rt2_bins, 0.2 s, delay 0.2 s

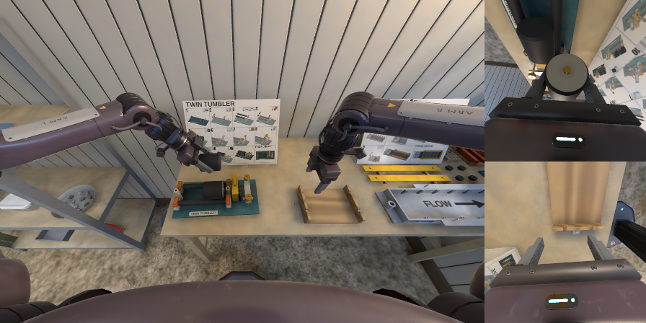R 458 -259 137, 0 0 -100, -100 -5 0, 82. L 516 120 165, 3 -58 -82, 100 5 0, 64. Base. Head 0 50. Camera 133 0 628, 64 0 -77, 0 -100 0

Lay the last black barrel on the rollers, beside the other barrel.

0 128 128 128 128 128 128 65 128 128 128 128 128 128 128 109 150 128 128 128
